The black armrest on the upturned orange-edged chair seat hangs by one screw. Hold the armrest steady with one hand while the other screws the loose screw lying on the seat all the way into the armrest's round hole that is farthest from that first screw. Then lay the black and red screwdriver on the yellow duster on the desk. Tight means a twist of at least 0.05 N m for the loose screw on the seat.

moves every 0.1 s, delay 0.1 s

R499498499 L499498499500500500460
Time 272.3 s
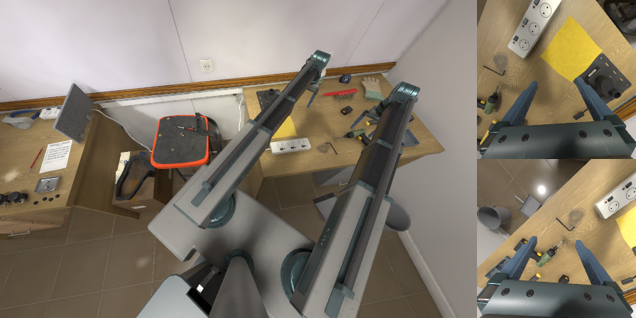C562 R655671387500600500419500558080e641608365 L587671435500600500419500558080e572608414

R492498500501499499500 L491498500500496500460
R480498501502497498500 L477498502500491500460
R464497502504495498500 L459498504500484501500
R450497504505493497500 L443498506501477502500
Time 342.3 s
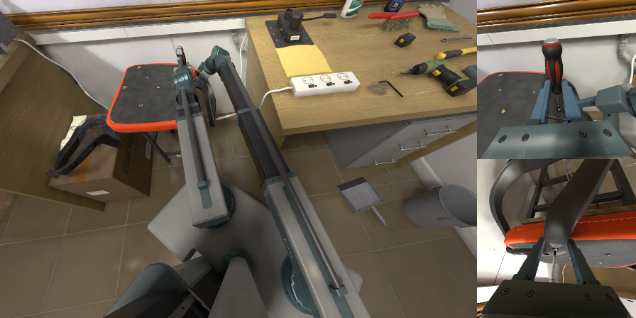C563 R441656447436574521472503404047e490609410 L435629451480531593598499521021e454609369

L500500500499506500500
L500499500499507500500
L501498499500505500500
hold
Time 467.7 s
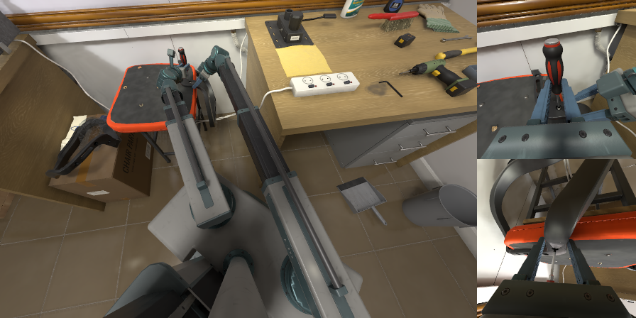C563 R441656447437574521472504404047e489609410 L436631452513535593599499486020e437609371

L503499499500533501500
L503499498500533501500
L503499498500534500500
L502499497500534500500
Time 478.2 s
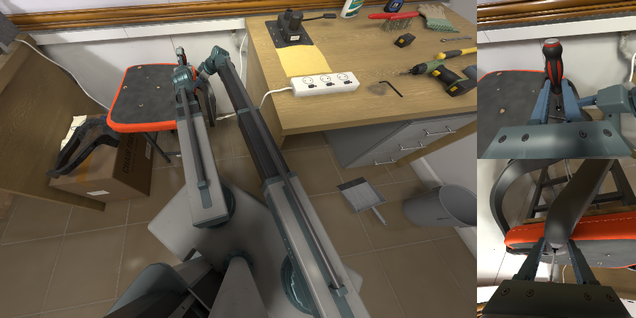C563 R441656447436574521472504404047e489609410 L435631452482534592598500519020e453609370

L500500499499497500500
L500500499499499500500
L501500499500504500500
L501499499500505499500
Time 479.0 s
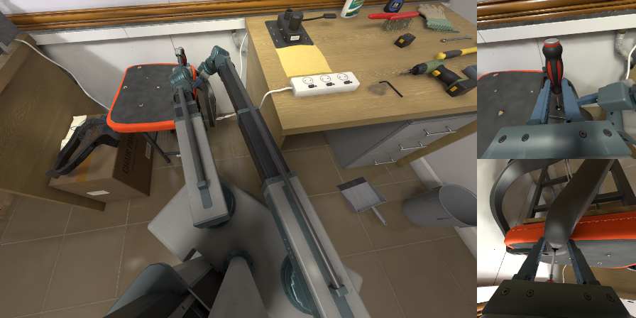C563 R441656447436574521472504404047e489609410 L435631452485535593599500516020e451609370

L501499499500504500500
L501500499499509499500
L501500499499514499500
L502500499499519500500
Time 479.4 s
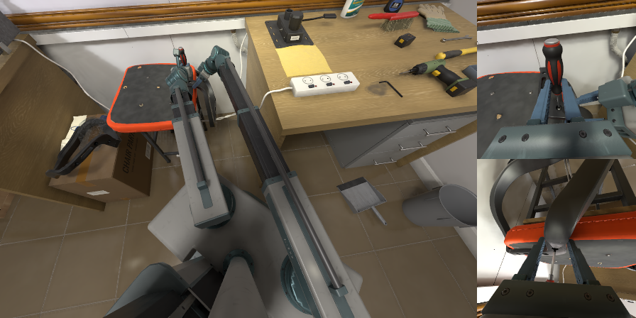C563 R441656447436574521472504404047e489609410 L435631452494535594600499507020e449609370

L503500499499525501500
L503500499500530501500
L503500499500533500500
L503499498500533500500
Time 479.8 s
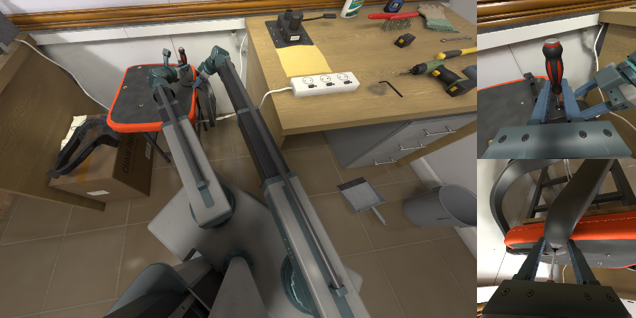C563 R441656447436574521472504404047e489609410 L436631452529535589595499469020e432609373

L503499498500533501500
L503499497500533501500
L502499497500533500500
L502499497500533500500
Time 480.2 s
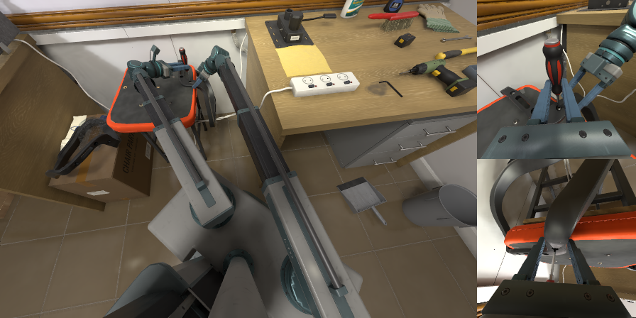C563 R441656447436574521472504404047e489609410 L437632451572535560565500424020e406609392

L501499496500533500500
L501498496501532500500
L501498497500529500500
L500498497500524500500
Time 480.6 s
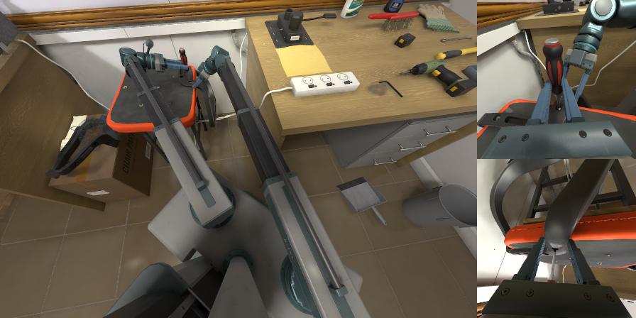C563 R441656447436574521472504404047e490609410 L438632450590535526528500404020e395609409

L500498498501513500500
L500497498501504500500
L498494498501500498500
L497492499500497497500
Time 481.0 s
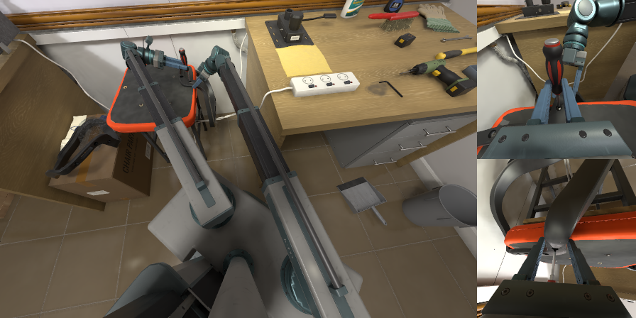C563 R441656447436574522472504404047e490609410 L437631449594534511511501401020e392609421

L498493500500484498500
L500495502500468499500
L501496502500456499500
L500497502500450500500
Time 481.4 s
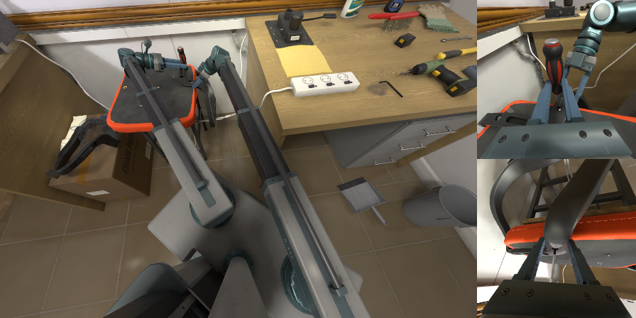C563 R441656447436574522472504404047e490609410 L437630450586532539542500409020e395609408

L498497502500448500500
L497498501500449500500
L497498501500452500500
L497499500500455501500
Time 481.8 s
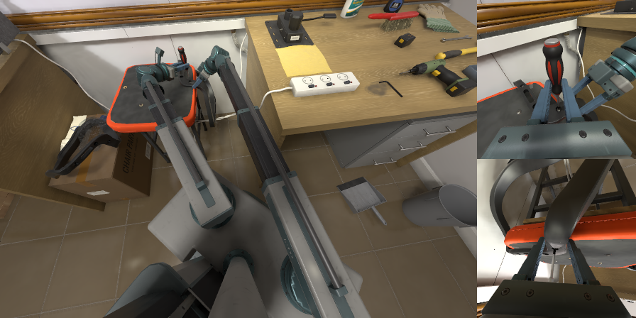C563 R441656447436574521472504404047e489609410 L436630451537532587592499461020e421609377

L498498499501463501500
L499496498501473501500
L499497499501480500500
L499498500500485500500
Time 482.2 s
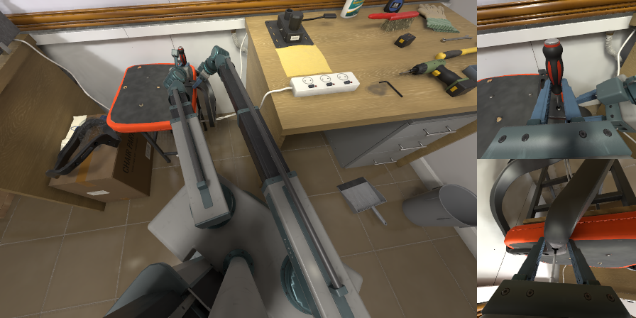C563 R441656447436574521472504404047e489609410 L435630451492533594600500509020e447609368

L500498500500490500500
L500498500500495500500
hold
hold
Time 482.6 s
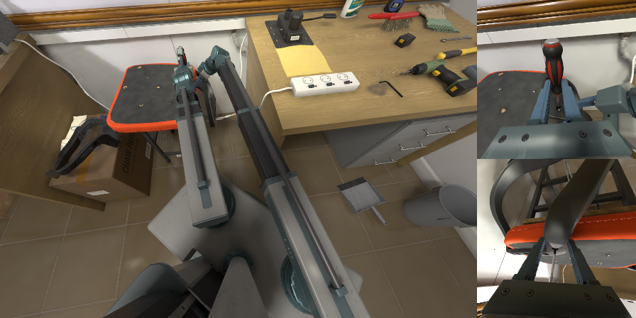C563 R441656447436574521472504404047e489609410 L435630451480533592598500521020e454609369

L500499499
L500500500499500500500
L500501500
L501500500499501500500
L501500500499503500500
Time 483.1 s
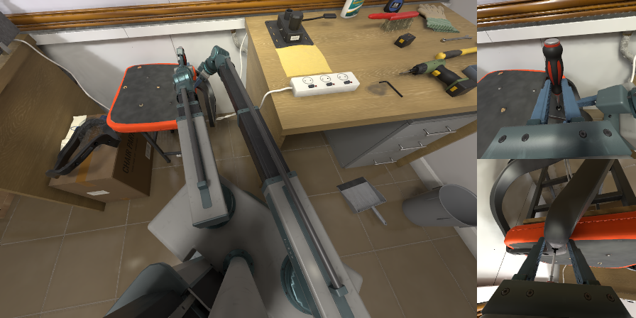C563 R441656447436574521472504404047e489609410 L435631452480534592598500521020e454609370

L501500500499504499500
L500501500499501499500
L500499500500497500500
L500499500500500500500
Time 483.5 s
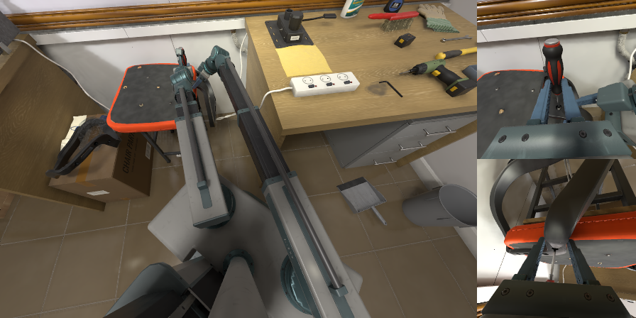C563 R441656447436574521472504404047e489609410 L435631452483535592598500518020e453609370

L501499500500504500500
L501499500500504500500
hold
hold
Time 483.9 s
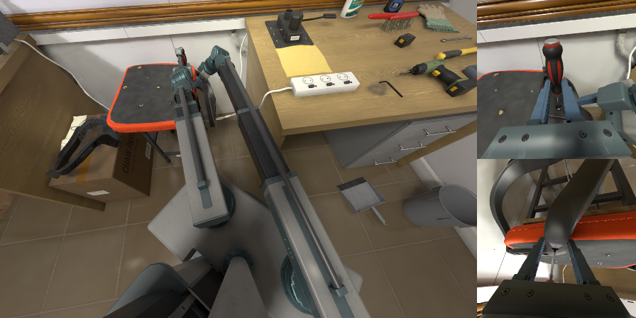C563 R441656447437574521472504404047e489609410 L435631452485535593599500516020e452609370

L500499500500504499500
L501500500500509499500
L501500500499514500500
L502500500499519501500
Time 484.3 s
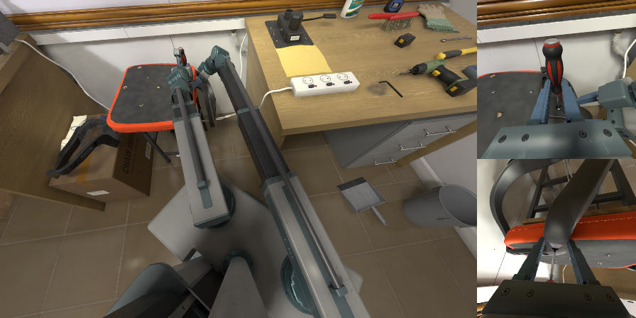C563 R441656447437574521472504404047e489609410 L435631452493535593600499507020e446609370

L503500499500525501500
L503500499500531501500
L503499499500533500500
L503499499500533500500
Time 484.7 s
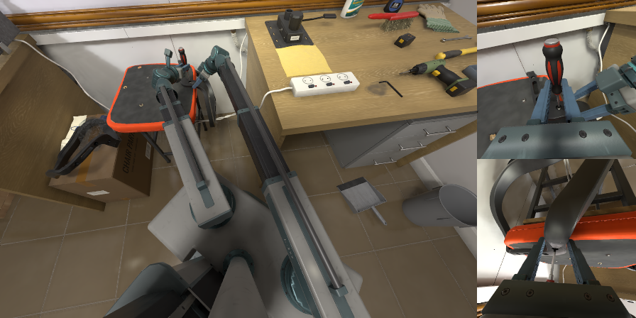C563 R441656447437574521472504404047e489609410 L436632452524535591597499475020e432609373

L504499498500533501500
L503499497501533501500
L503499497501533501500
L502498497500533500500
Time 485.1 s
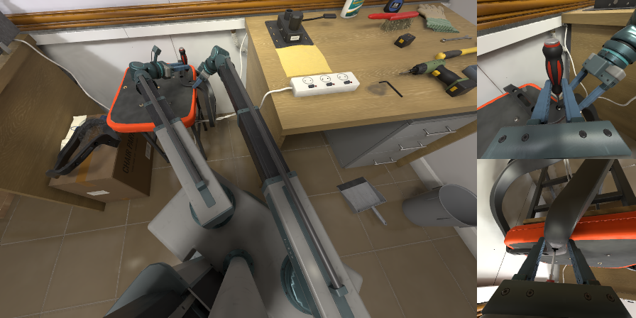C563 R441656447436574521472504404047e489609410 L437632451567535565569500428020e406609392

L501498496500534500500
L501498496501533500500
L501498496500529500500
L500498497500524500500
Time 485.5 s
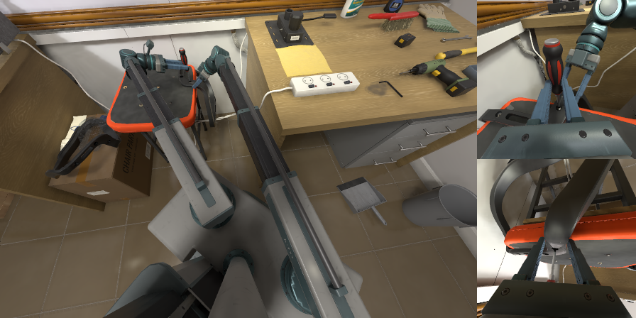C563 R441656447436574521472504404047e490609410 L438632450589535531533500406020e395609409

L500498498500514500500
L500497498
L498494498501500499500
L497491499501497497500
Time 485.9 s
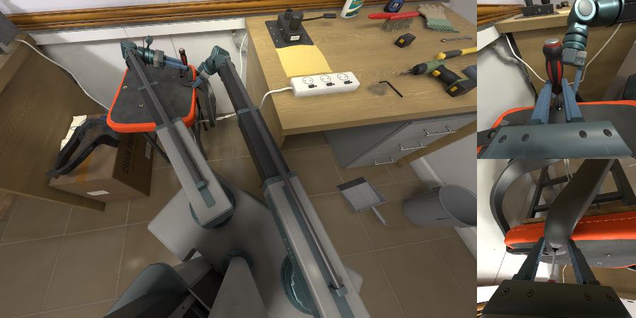C563 R441656447436574522472504404047e490609410 L438632450593535510510500401020e392609421

L498492500500483497500
L500495502500467499500
L501497502500456500500
L499497502500450500500
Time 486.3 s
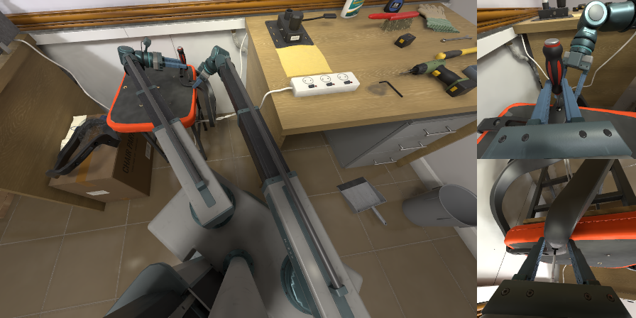C563 R441656447436574522472504404047e490609410 L437630450589532532534500406020e395609408

L498497502500449500500
L498498502500449500500
L497498501500451500500
L497498499500455501500
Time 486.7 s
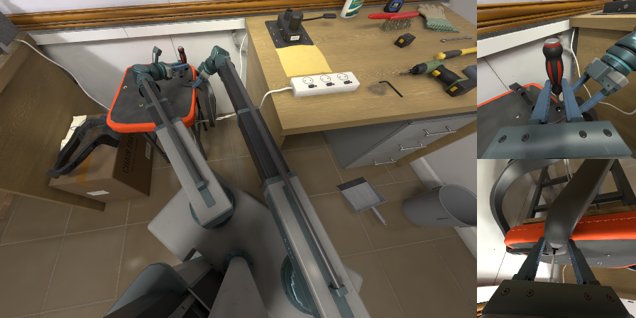C563 R441656447436574521472504404047e489609410 L437630451545532583588499453020e421609377

L497497499501463501500
L498496499501472500500
L499497500501480500500
L500498500500485500500
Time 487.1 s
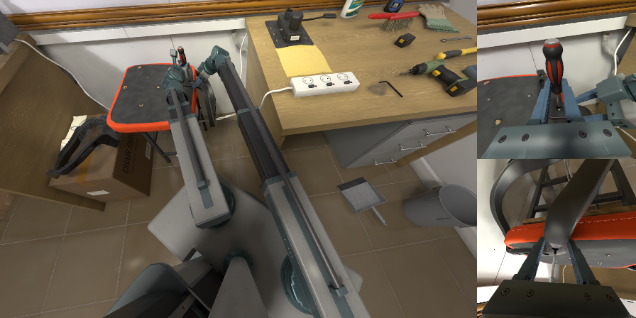C563 R441656447436574521472504404047e489609410 L435630451491532594600499509020e450609368

L500499500500490500500
L500499500500495500500
L500498499
hold
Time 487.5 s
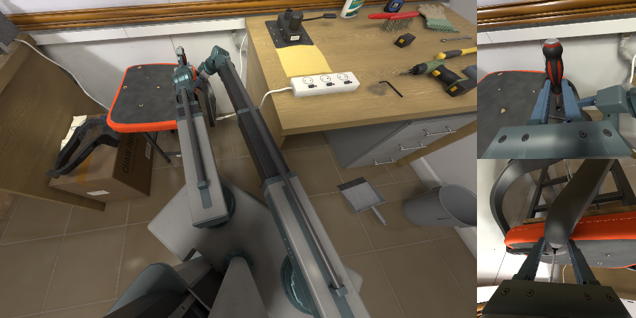C563 R441656447436574521472504404047e489609410 L435630452480533592598500521020e454609369

hold
hold
L500499500
L500500501499500500500
L500501500
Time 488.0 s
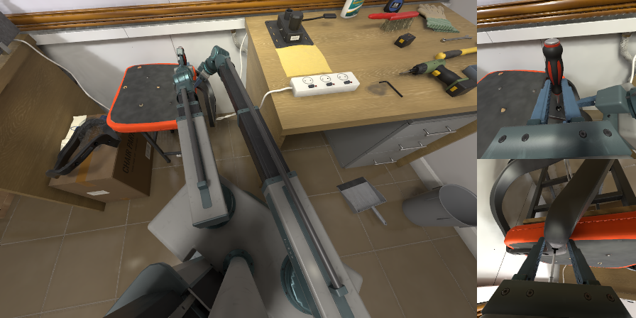C563 R441656447436574521472504404047e489609410 L435630452480533592598500521020e454609369

L500500500499501500500
L500500500500503500500
L500499500500504500500
L500499499500500500500
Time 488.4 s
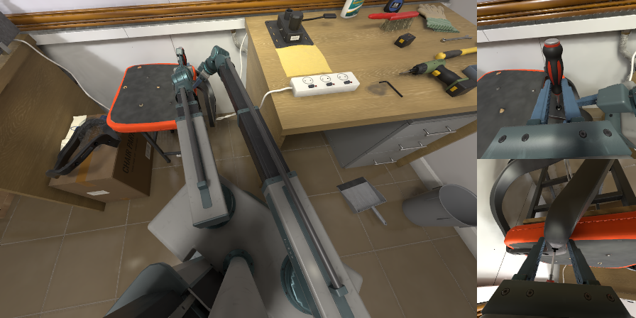C563 R441656447436574521472504404047e489609410 L435631452483535592598500519020e453609370

L500499499500497500500
L501499499500500500500
L501499500500504500500
L500499500500504500500
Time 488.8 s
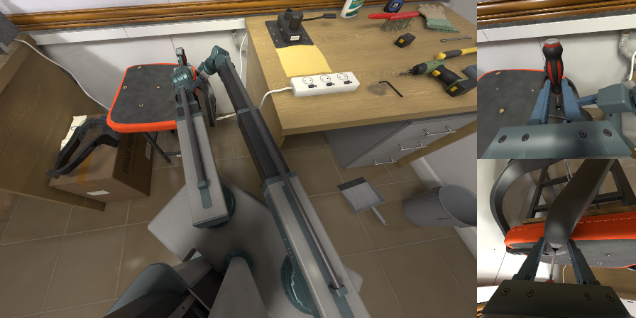C563 R441656447436574521472504404047e489609410 L435631452483535592598500518020e453609370

hold
hold
hold
L501499500500504500500
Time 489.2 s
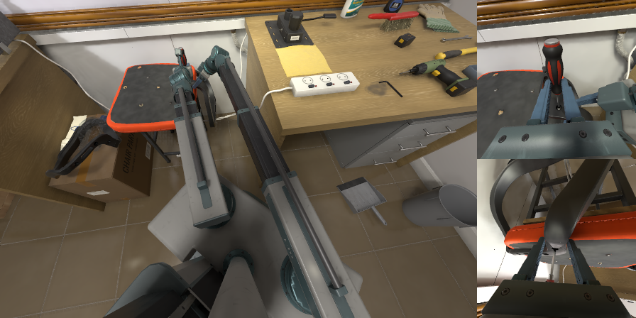C563 R441656447437574521472504404047e489609410 L435631452485535593599499516020e451609370

L501500500500509500500
L502500500499515500500
L502500499499519500500
L503500499500525501500
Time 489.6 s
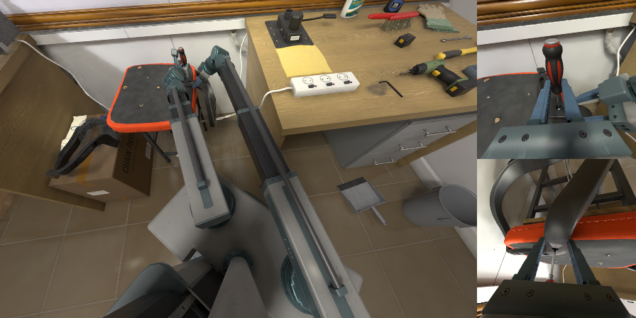C563 R441656447437574521472504404047e489609410 L435632452504535594600499496020e442609370

L503500499500530501500
L503499499500533500500
L503499499500534501500
L504499498500533501500
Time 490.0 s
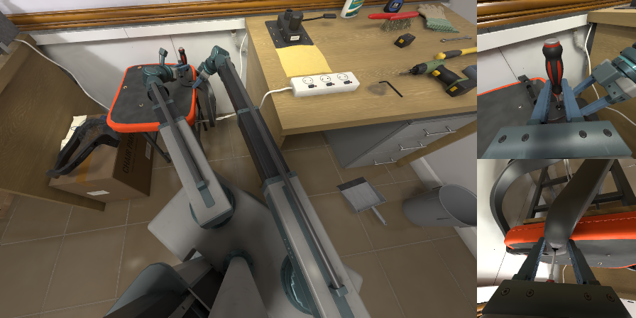C563 R441656447436574521472504404047e489609410 L436632452540535585590499457020e426609375

L503499497500533501500
L503499497500533501500
L502498497500533500500
L502498496500534500500
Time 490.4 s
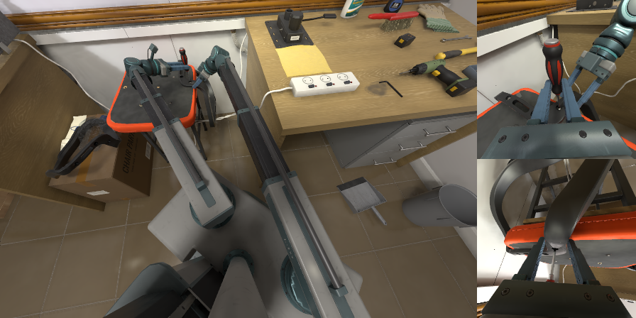C563 R441656447436574521472504404047e489609410 L437632451575535556560500420020e406609392

L501498496501533500500
L501498496500529500500
L500498497500523500500
L500498498500513500500
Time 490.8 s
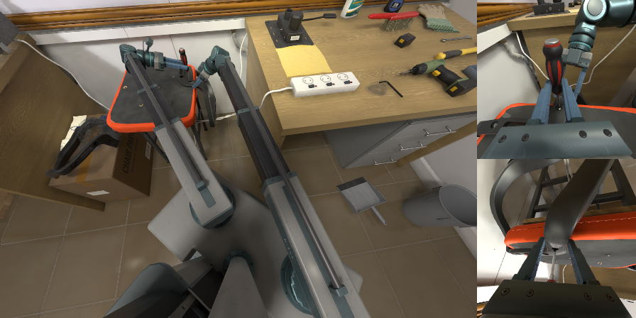C563 R441656447436574522472504404047e490609410 L438632450592535517519500402020e394609415

L500497498
L499494498501501499500
L497491499501498497500
L498492500500483497500
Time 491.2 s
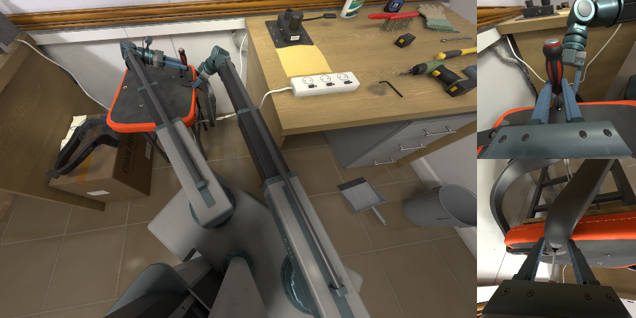C563 R441656447436574522472504404047e490609410 L437631449594533511511501401020e392609421

L499495502500467498500
L501496502500456499500
L499497503500450500500
L498498502500448500500
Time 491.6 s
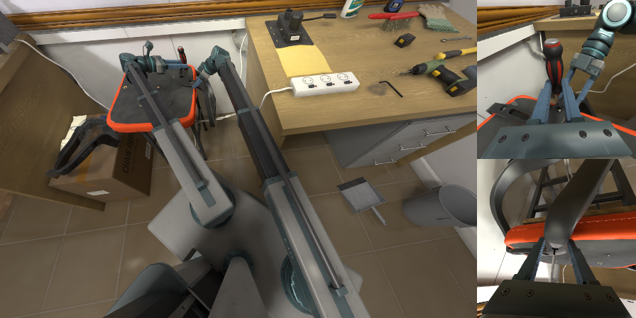C563 R441656447436574522472504404047e490609410 L437630450578532554557499418020e399609399

L498498501500449500500
L497498501500452500500
L497499500500455501500
L497498499500463501500
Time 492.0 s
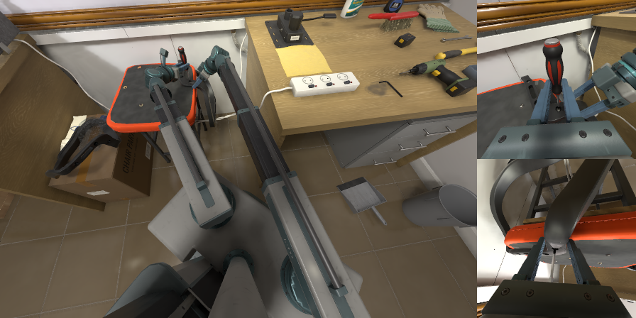C563 R441656447436574521472504404047e489609410 L436630451522533592597499477020e429609373

L498496498501473501500
L499497500501480500500
L500498500500485500500
L500498500500489500500
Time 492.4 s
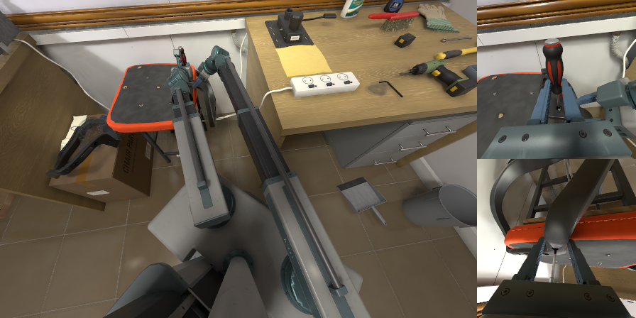C563 R441656447436574522472504404047e489609410 L435630451486533594599500514020e450609368

hold
hold
hold
L500499500
L500500501499500500500
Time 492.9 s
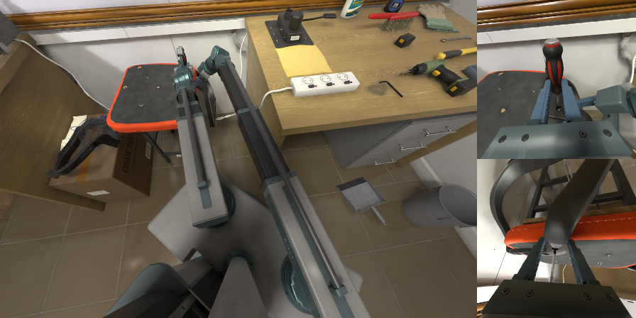C563 R441656447436574521472504404047e489609410 L435630451480533592598500521020e454609369

L500501501
L500500500499501500500
L501500499499503500500
L501500499499504500500
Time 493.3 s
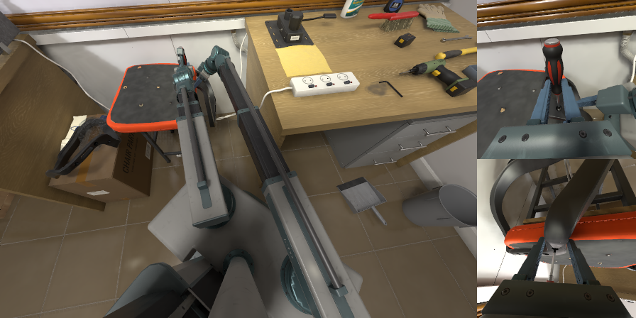C563 R441656447436574521472504404047e489609410 L435631452480534592598500521020e454609370

L500500500499500500500
L499499500500497499500
L500499499500500500500
L501499499500505500500
